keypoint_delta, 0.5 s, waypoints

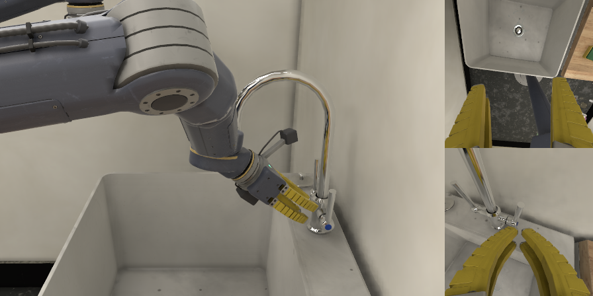R 164 468 775, 73 65 21, 27 0 -96, 6. L -239 270 838, 0 100 0, 25 0 -97, 110. Camera 562, 0 40 92, 100 0 0

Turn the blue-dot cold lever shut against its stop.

R413489449474506575518506422 L500500500
